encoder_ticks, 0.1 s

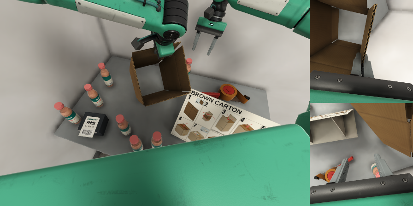R joints 98 51 -98 85 114 -94 -108, 605 -317 361, -26 22 -94, 62 79 1, 60. L joints 116 1 -107 101 79 -79 -160, 566 -97 416, 56 8 -82, 81 13 57, 3. Torso joints 734. Base. Head -10 58. Camera 124 -15 749, 51 -9 -85, -17 -99 0
3161,2629,935,3018,3342,977,821,60,3372,2063,827,3194,2948,1149,227,3,734,0,0,2048,1935,2711

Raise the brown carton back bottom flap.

3161,2629,935,3018,3342,977,821,60,3370,2055,847,3144,3016,1106,244,0,734,0,0,2048,1936,2711
